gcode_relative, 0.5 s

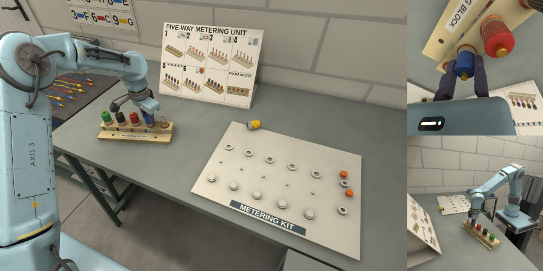R 601 171 75, 1 0 -100, 29 96 0, 28. Base. Camera 118 -313 599, 63 33 -70, 42 -91 -5

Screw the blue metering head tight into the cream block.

G91 G1 X8.7 Y-10.3 Z-0.2 A-0.1 B0.5 C-61.3 S20.3
